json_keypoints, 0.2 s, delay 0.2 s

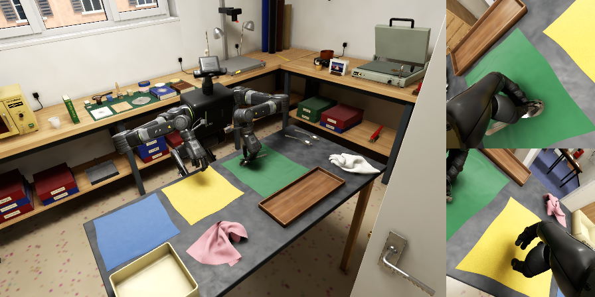R 411 -296 82, -9 0 -100, 100 0 -9, 26, tips 15 26 124, 23 67 125, 6 67 125, -10 40 66, -21 39 60. L 474 -65 51, -34 0 -94, -94 0 34, 0, tips 15 -38 124, 23 -50 124, 6 -50 125, -10 -43 56, -22 -42 51. Base. Camera 1325 -757 823, -71 46 -54, 58 81 -8
{"right": {"points": [421.6, -296.1, 201.7, 387.6, -296.2, 84.3, 433.5, -296.0, 80.1], "thumb": [14.7, 26.1, 123.9], "index": [23.4, 67.4, 125.1], "middle": [6.4, 67.1, 125.1], "ring": [-9.5, 39.8, 66.2], "little": [-21.1, 39.1, 59.7]}, "left": {"points": [514.9, -65.4, 164.2, 464.5, -65.2, 54.8, 483.3, -65.1, 48.0], "thumb": [15.4, -37.6, 123.7], "index": [23.1, -50.4, 124.5], "middle": [5.7, -49.6, 124.8], "ring": [-10.5, -42.8, 56.1], "little": [-21.8, -41.8, 50.8]}, "base": [0.0, 0.0, 0.000]}

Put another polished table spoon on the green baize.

{"right": {"points": [421.6, -296.1, 201.7, 387.6, -296.2, 84.3, 433.6, -296.0, 80.1], "index": [23.9, 67.8, 125.0], "middle": [6.4, 67.2, 125.1], "ring": [-9.5, 39.8, 66.3], "little": [-20.6, 39.3, 59.0]}, "left": {"points": [515.2, -71.6, 154.5, 464.5, -66.6, 45.4, 483.3, -67.0, 38.5], "thumb": [16.4, -46.0, 121.2], "index": [22.1, -46.0, 122.7], "middle": [5.4, -45.2, 122.7], "ring": [-10.7, -43.1, 56.0], "little": [-21.2, -41.4, 51.1]}, "base": [-0.1, 0.1, 0.000]}
